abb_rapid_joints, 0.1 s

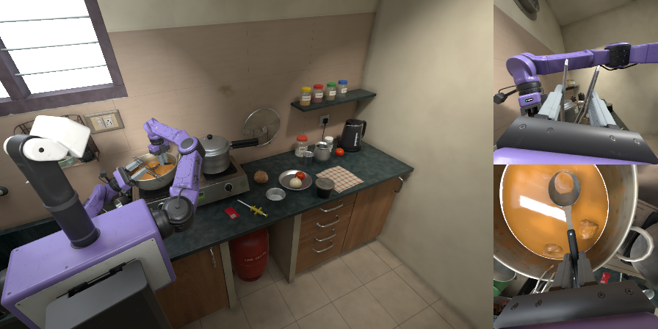R joints 113 39 63 59 76 110 -39, 623 -343 292, -2 0 -100, 32 -95 0, 14. L joints 48 -2 129 75 -26 -48 79, 490 -224 392, -10 -91 39, -93 -6 -37, 49. Torso joints 815. Base. Camera -543 -139 974, 71 -45 -55, -56 -83 -5
T_ROB_R: MoveAbsJ [113.1,38.9,63.2,59.2,75.7,110.4,-38.7], vmax, fine, tool0;
T_ROB_R: g_MoveTo 14.2;
T_ROB_L: MoveAbsJ [47.9,-1.8,129.4,75.4,-26.1,-47.8,79.2], vmax, fine, tool0;
T_ROB_L: g_MoveTo 48.7;
Set_torso [815.5];
Set_base [0.0,0.0,0.0];

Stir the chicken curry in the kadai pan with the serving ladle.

T_ROB_R: MoveAbsJ [116.8,38.6,57.8,58.0,74.0,119.7,-43.3], vmax, fine, tool0;
T_ROB_R: g_MoveTo 0.0;
T_ROB_L: MoveAbsJ [48.1,-1.9,129.3,75.3,-26.1,-48.1,79.2], vmax, fine, tool0;
T_ROB_L: g_MoveTo 39.1;
